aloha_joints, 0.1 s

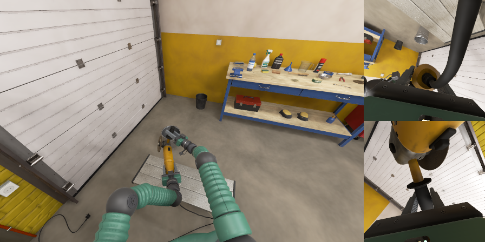R joints 18 90 -9 53 141 75 -124, 794 -306 964, 92 37 15, -40 81 43, 35. L joints -25 81 31 87 -155 64 144, 589 -208 847, 88 -27 -39, 29 96 -1, 61. Torso joints 684. Base. Head -29 40. Camera 115 -46 1680, 67 -36 -65, -48 -88 0
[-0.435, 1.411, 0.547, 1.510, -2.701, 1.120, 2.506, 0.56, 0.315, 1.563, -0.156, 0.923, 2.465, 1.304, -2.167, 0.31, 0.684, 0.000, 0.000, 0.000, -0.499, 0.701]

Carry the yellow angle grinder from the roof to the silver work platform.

[-0.442, 1.393, 0.545, 1.531, -2.680, 1.135, 2.489, 0.47, 0.310, 1.533, -0.157, 0.956, 2.466, 1.306, -2.168, 0.22, 0.674, 0.000, 0.000, 0.000, -0.499, 0.701]
